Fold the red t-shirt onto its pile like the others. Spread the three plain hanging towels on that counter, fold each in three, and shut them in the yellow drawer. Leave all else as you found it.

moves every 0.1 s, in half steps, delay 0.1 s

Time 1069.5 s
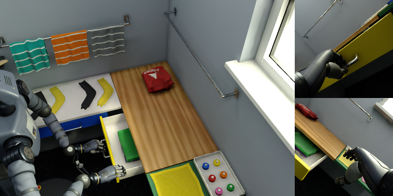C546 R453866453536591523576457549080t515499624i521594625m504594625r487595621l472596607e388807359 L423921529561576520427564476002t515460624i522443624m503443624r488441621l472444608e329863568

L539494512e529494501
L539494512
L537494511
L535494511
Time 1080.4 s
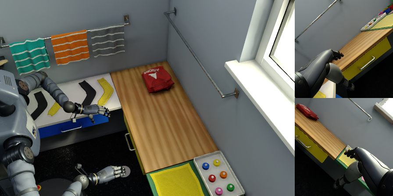C546 R451866452536590523576457549096t515488623i521606624m504606625r487607621l472604602e387806358 L421870558544589506411545488096t515512623i521394624m504394625r487393622l472396602e321827610

R498500499 L484484519
hold
hold
hold
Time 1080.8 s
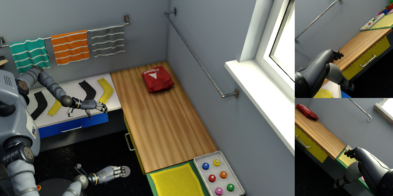C546 R451866452536590523576457549096t515488623i521606624m504606625r487607621l472604602e387806358 L417866562542591504410542490096t515512623i521394624m504394625r487393622l472396602e316820613

hold
hold
hold
hold
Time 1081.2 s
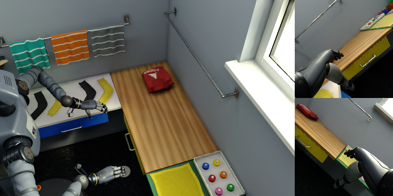C546 R451866452536590523576457549096t515488623i521606624m504606625r487607621l472604602e387806358 L417866562542591505410542490096t515512623i521394624m504394625r487393622l472396602e316820613

hold
hold
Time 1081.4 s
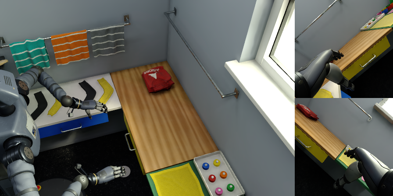C546 R451866452536590523576457549096t515488623i521606624m504606625r487607621l472604602e387806358 L417866562542591505410542490096t515512623i521394624m504394625r487393622l472396602e316820613

hold
hold
hold
hold
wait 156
done
